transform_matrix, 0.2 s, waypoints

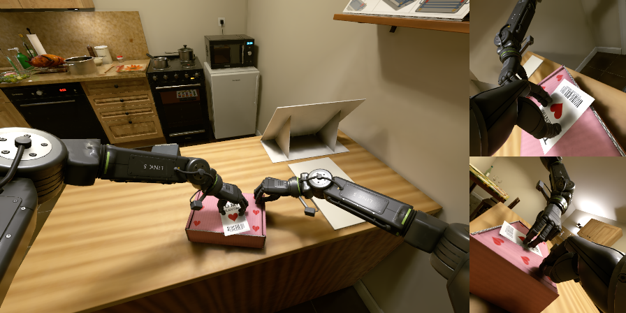R 527 -111 926, 13 48 -87, 23 84 50, 0, tips 12 40 102, 18 41 105, 5 39 104, -8 34 50, -18 33 45. L 489 -21 926, 0 0 -100, -2 100 0, 40, tips 12 -13 104, 20 -65 105, 6 -66 105, -8 -34 56, -18 -32 50. Base. Head -4 39. Camera 138 -7 1435, 77 -5 -63, -7 -100 0
right matrix: -0.965 0.227 0.128 0.527 0.260 0.835 0.485 -0.111 0.003 0.501 -0.865 0.926; gripper: 0.000; thumb: 0.012 0.040 0.102; index: 0.018 0.041 0.105; middle: 0.005 0.039 0.104; ring: -0.008 0.034 0.050; little: -0.018 0.033 0.045
left matrix: -1.000 -0.015 0.004 0.489 -0.015 1.000 -0.003 -0.021 -0.004 -0.003 -1.000 0.926; gripper: 0.040; thumb: 0.012 -0.013 0.104; index: 0.020 -0.065 0.105; middle: 0.006 -0.066 0.105; ring: -0.008 -0.034 0.056; little: -0.018 -0.032 0.050
base: 0.000 0.000 0.000
head: -0.067 0.680

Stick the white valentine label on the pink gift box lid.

right matrix: -0.965 0.227 0.127 0.527 0.260 0.835 0.485 -0.111 0.004 0.501 -0.865 0.926; thumb: 0.012 0.040 0.101; index: 0.020 0.040 0.105; middle: 0.004 0.039 0.104; ring: -0.008 0.034 0.048; little: -0.018 0.034 0.043
left matrix: -0.997 0.080 0.004 0.498 0.080 0.997 0.005 -0.014 -0.003 0.006 -1.000 0.923; gripper: 0.039; middle: 0.005 -0.066 0.106; ring: -0.008 -0.033 0.056; little: -0.017 -0.032 0.049
